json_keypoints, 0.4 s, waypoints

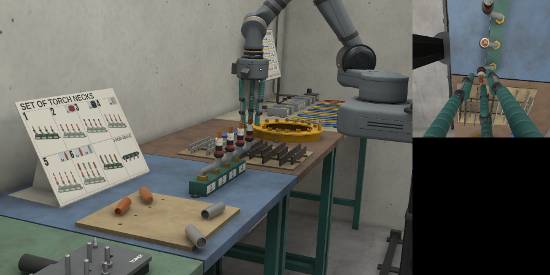R 459 19 170, 0 0 -100, 67 75 0, 35. Base. Camera -130 1658 475, 40 -89 -21, -91 -42 3
{"arm": {"points": [459.5, 19.4, 290.2, 441.1, -1.3, 170.3, 477.4, 39.4, 170.1]}, "base": [0.0, 0.0, 0.000]}

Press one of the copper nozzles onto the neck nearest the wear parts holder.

{"arm": {"points": [459.2, 19.7, 290.4, 460.7, -8.0, 170.5, 458.2, 46.6, 170.3]}, "base": [-0.1, 0.5, 0.000]}
